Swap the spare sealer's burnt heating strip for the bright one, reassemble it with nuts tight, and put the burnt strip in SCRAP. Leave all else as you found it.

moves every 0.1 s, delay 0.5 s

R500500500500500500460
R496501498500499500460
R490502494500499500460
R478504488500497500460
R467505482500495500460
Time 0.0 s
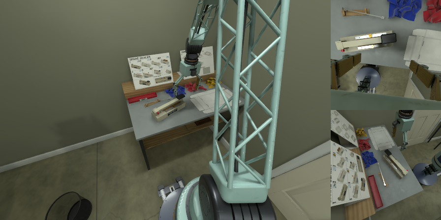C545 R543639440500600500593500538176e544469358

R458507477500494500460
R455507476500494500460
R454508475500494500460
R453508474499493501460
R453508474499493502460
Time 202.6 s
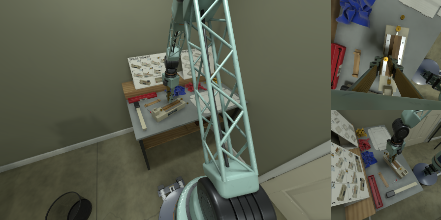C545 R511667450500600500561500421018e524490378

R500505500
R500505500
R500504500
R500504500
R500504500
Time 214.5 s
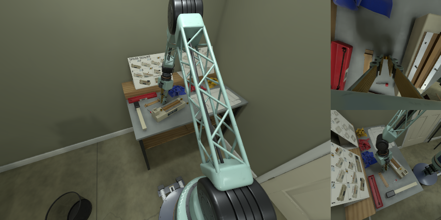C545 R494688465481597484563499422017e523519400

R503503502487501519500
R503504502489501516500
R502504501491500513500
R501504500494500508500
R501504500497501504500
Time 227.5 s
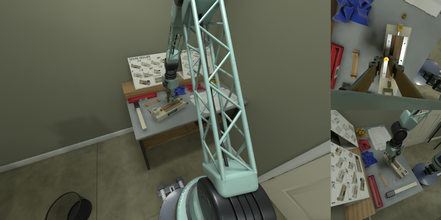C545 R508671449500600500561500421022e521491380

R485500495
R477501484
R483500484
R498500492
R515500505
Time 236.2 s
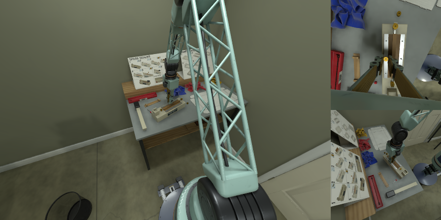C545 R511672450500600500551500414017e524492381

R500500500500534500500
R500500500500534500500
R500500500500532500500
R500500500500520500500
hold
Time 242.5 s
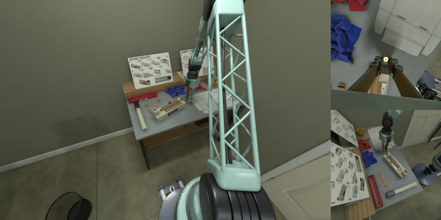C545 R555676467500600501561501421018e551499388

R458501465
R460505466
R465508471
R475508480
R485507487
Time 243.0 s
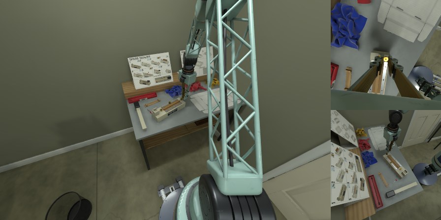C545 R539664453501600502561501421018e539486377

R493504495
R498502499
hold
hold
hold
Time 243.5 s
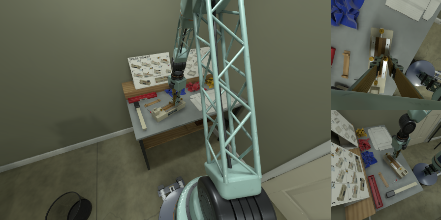C545 R521667439501600501561500421018e529484373

R500501500
R500502499
R500504499
R500504500
R500505500
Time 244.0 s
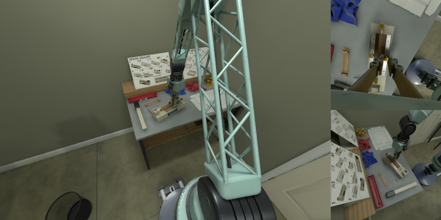C545 R520667438500600500561500421018e529484374

R500504500
R500505500
R500504500
hold
R500501500
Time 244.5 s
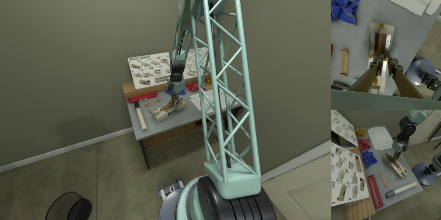C545 R520669438500600500561500421018e529485375

hold
hold
R500501500500500500510
R500501500500500500504
hold
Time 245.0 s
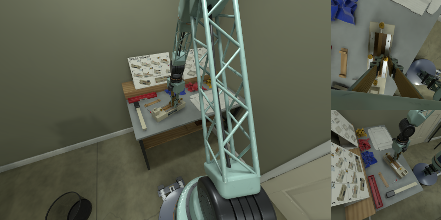C545 R520671438500600500561500421018e529486376

hold
hold
hold
hold
hold
hold
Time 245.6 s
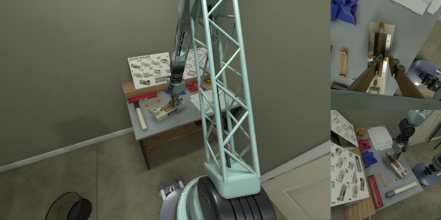C545 R520671438500600500561500421028e529486376

hold
R503500503
R508501509
R502502505
R485501492
R479500484
R490500487
R507500499
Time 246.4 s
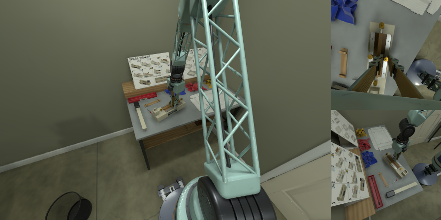C545 R521671439500600500561500421022e530487377

R521499512
R521500517
R510500513
R493500501
R479500488
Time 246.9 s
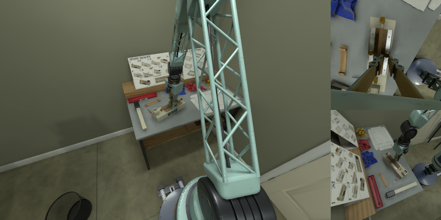C545 R518672435501600501561500421022e527486375

R479500483
R489500487
R506500498
R521499512
R522500517
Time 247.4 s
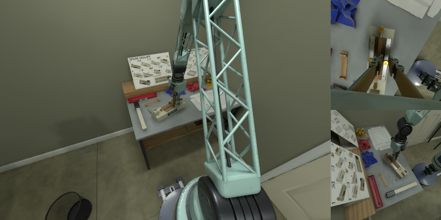C545 R521672439500600500561500421023e529487377

R511500513
R493500501
R479500488
R478500483
R489500487
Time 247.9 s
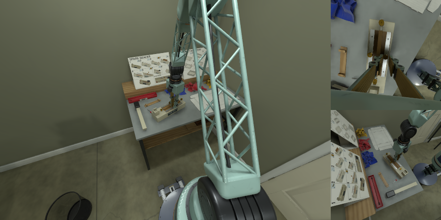C545 R522672438500600501561500421022e531487377

R507500499
R521500512
R521500517
R511500513
R493500501
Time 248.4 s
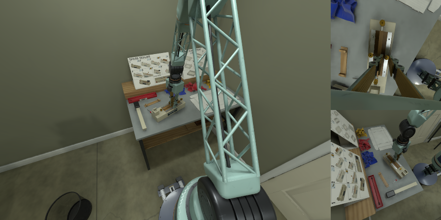C545 R517672436501600500561500421022e527486375

R479500488
R478500483
R490500487
R507500499
R521500512
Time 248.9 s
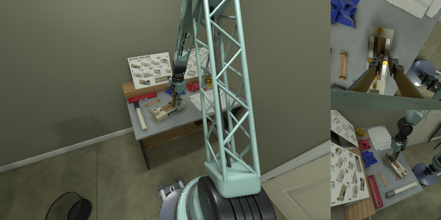C545 R523672441500600500561500421022e531487377

R521500517
R510500513
R493499501
R479500488
R479500483
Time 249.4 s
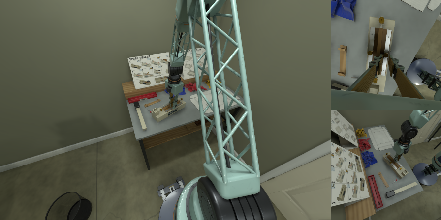C545 R519672436501600501561500421022e529486376

R490500487
R507500499
R520500512
R521500516
R511500513
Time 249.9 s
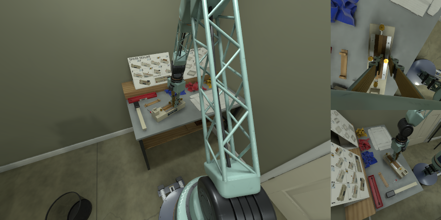C545 R518672437500600500561500421023e527486376

R493500501
R479500488
R481500486
R497500497
R509500505
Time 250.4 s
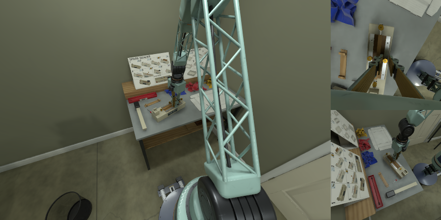C545 R523672440500600500561500421022e531487377

hold
R502500500
hold
hold
R505500506
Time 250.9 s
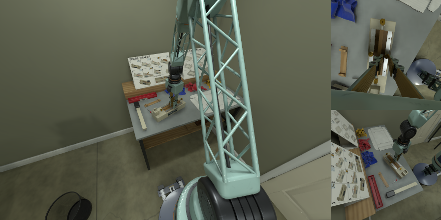C545 R519672437501600501561500421022e528486376

R507500510
R495500499
R480500486
R483500484
R498500492
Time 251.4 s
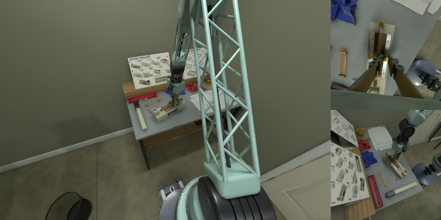C545 R521672438500600500561500421022e529487377

R515500506
R523500516
R517500515
R502500507
R485500494
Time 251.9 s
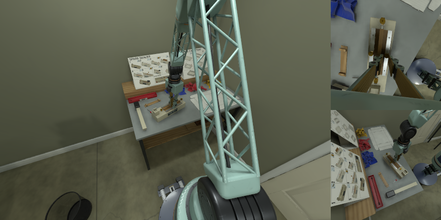C545 R517672435501600500561500421022e527486375

R477500484
R483500484
R498500492
R515500506
R523499516
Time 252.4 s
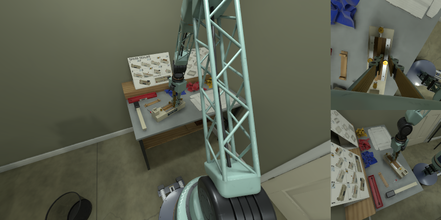C545 R522672440500600500561500421022e530487377

R517500516
R503501509
R485501494
R477500484
R482500484
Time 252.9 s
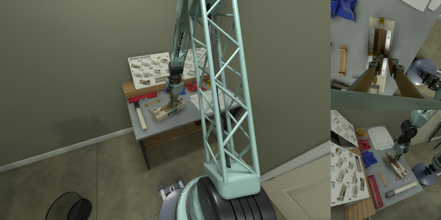C545 R520671437500600501562501421022e530486376

R498500491
R515500506
R523499516
R518500516
R503501508
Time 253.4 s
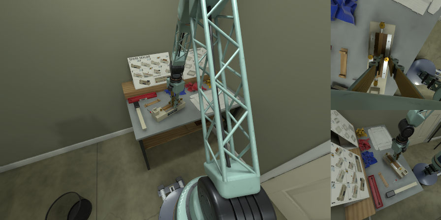C545 R517671436501600500561500421023e527486375

R485501495
R477501484
R483500484
R496500491
R508500502
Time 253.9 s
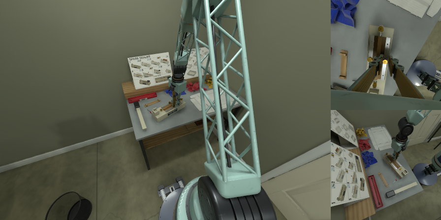C545 R523671440499600500561501421022e531487377

R510500509
R509500509
hold
hold
hold
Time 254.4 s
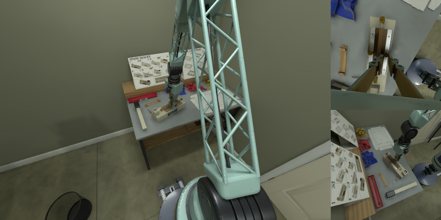C545 R517672435501600501561500421022e527486375

hold
R499500500
hold
R500500500500500500478
hold
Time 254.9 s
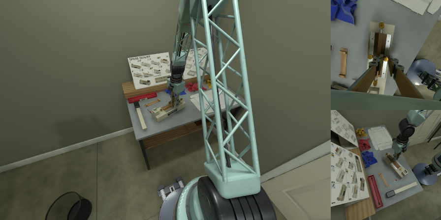C545 R520672438500600500561500421022e529486376

hold
hold
hold
hold
R500500500500514500500
